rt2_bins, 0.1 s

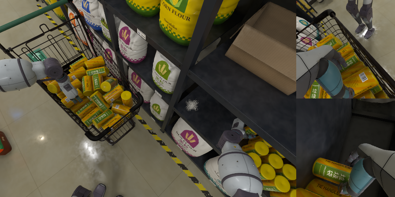R 839 -672 808, 30 -87 -39, 94 33 -2, 51, tips 22 21 153, 29 92 154, 5 92 154. L 565 417 789, 14 39 -91, 28 86 42, 72, tips 21 -12 153, 30 -104 155, 6 -105 154. Base. Camera 348 -226 1675, 42 19 -89, 44 -90 2

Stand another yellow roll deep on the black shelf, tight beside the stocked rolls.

0 128 128 128 128 128 128 180 128 128 128 128 128 128 128 128 128 129 130 123 128 128 128 111 128 128 128 128 128 128 128 129 128 128 128 128
